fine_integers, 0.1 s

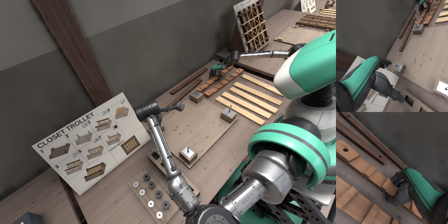R 653 -308 15, 0 0 -100, 100 8 0, 31, tips 16 23 124, 21 69 125, 4 68 125, -13 67 122, -28 67 109. L 509 351 219, 0 1 -100, -82 57 0, 96, tips 15 12 123, 21 -106 124, 4 -106 125, -13 -107 122, -28 -104 102. Base. Camera 127 580 758, 54 -41 -73, -69 -72 -10
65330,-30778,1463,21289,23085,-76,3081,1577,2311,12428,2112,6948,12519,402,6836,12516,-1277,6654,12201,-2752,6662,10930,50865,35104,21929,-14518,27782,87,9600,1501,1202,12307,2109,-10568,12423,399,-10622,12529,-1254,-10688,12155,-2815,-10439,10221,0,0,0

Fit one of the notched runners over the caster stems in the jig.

65366,-30773,1397,21324,23118,42,1581,1741,4633,11748,2100,5746,12219,409,6139,12319,-1262,6223,12108,-2744,6643,10928,50889,35075,21929,-14520,27785,88,9600,1501,1201,12308,2109,-10567,12423,399,-10621,12530,-1254,-10690,12154,-2815,-10438,10221,2,-2,0
